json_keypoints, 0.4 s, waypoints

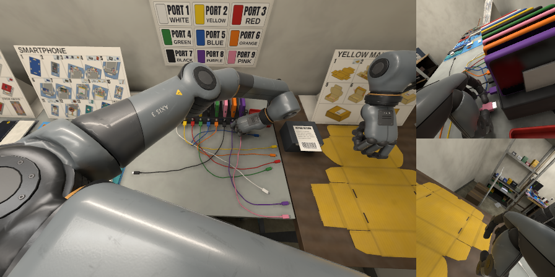R 484 -347 165, 3 -8 -100, -98 -21 -1, 13, tips 17 26 108, 26 67 109, 6 44 75, -13 40 67. L 544 12 14, 17 13 -98, 50 -87 -3, 4, tips 17 -31 108, 25 -58 109, 6 -45 63, -14 -43 57. Base. Head 18 58. Camera 116 21 579, 51 17 -84, 31 -95 0
{"right": {"points": [480.2, -337.2, 284.6, 499.7, -344.0, 165.2, 467.5, -350.8, 164.9], "thumb": [17.4, 26.0, 107.6], "index": [25.8, 66.8, 109.3], "middle": [5.6, 44.0, 75.1], "ring": [-13.1, 40.2, 66.9]}, "left": {"points": [523.6, -3.7, 130.9, 549.9, 1.7, 13.3, 538.2, 22.1, 14.0], "thumb": [17.1, -31.4, 107.6], "index": [24.9, -57.7, 109.5], "middle": [5.6, -45.2, 62.7], "ring": [-13.5, -42.7, 56.5]}, "base": [0.0, 0.0, 0.000], "head": [0.318, 1.005]}

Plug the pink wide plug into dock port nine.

{"right": {"points": [480.0, -337.0, 284.7, 499.6, -343.8, 165.4, 467.3, -350.6, 165.1], "thumb": [17.3, 26.2, 107.3], "index": [25.7, 67.2, 109.1], "middle": [5.6, 44.0, 75.4], "ring": [-13.1, 40.2, 67.4]}, "left": {"points": [533.3, -1.2, 131.4, 558.9, 5.2, 13.9, 549.0, 22.5, 14.4], "thumb": [18.9, -40.6, 103.7], "index": [23.9, -48.7, 103.5], "ring": [-13.7, -42.7, 56.6]}, "head": [0.319, 1.005]}
